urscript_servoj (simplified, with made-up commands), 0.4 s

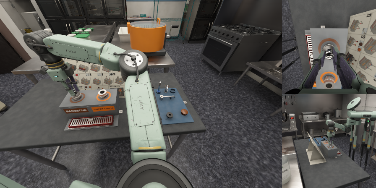R joints -20 113 -87 77 -68 98 -14, 507 500 975, 0 0 -100, 92 39 0, 22. Torso joints 601. Base. Camera 235 25 1335, 69 22 -69, 30 -95 0
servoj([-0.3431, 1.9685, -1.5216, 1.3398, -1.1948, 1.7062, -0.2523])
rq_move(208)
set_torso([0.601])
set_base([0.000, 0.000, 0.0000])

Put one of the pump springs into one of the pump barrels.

servoj([-0.3426, 1.9633, -1.5259, 1.3452, -1.1992, 1.6988, -0.2501])
rq_move(178)
